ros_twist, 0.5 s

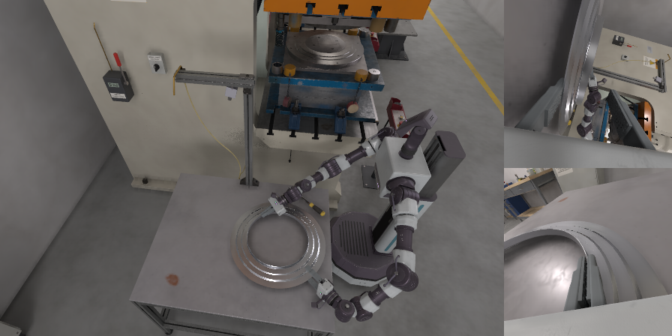R 742 232 760, 76 52 -38, 55 -83 -4, 2. L 484 520 784, 70 -70 -11, 8 -8 99, 71. Camera 669 1063 2118, 9 -65 -75, -99 -14 0

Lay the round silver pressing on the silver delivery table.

right_twist: {linear: {x: -0.001, y: 0.000, z: -0.002}, angular: {x: -0.03, y: -0.03, z: 0.01}}
right_gripper: {position: 0.000}
left_twist: {linear: {x: -0.032, y: 0.041, z: 0.000}, angular: {x: 0.00, y: -0.01, z: 0.01}}
left_gripper: {position: 0.071}
